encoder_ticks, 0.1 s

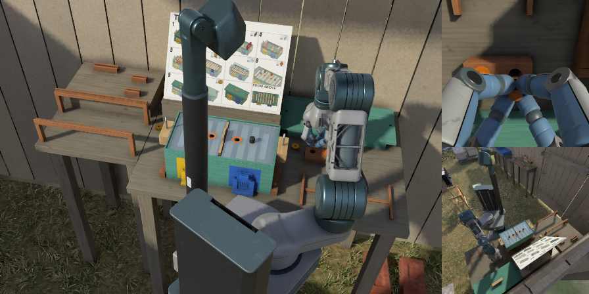R joints 32 -70 24 103 0 53 -36, 508 156 87, 0 0 -100, 26 97 0, 9, tips 0 -13 156, 14 0 157, 0 15 157, -14 0 157. Torso joints 574. Base. Camera -606 -364 1223, 54 46 -70, 66 -75 2
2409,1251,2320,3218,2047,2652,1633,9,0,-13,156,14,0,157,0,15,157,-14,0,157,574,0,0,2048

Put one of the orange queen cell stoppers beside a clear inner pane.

2406,1247,2309,3220,2047,2662,1639,0,0,8,143,-18,0,135,0,-17,134,17,0,135,574,0,0,2048
